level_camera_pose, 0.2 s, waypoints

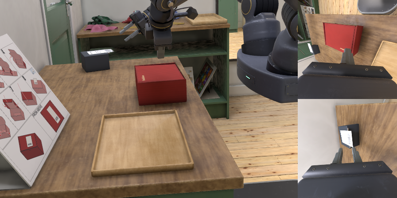R -129 269 1759, -81 52 -27, 51 86 11, 30. L 21 237 1142, -4 82 57, 6 58 -82, 0. Base. Camera 407, -2 31 95, 100 6 0
R468567690419552473551586511030 L505559535496582557506558418000 B500500500

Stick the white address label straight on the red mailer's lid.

R467568693418550473548587515030 L505559535496582557506558418001 B500501500
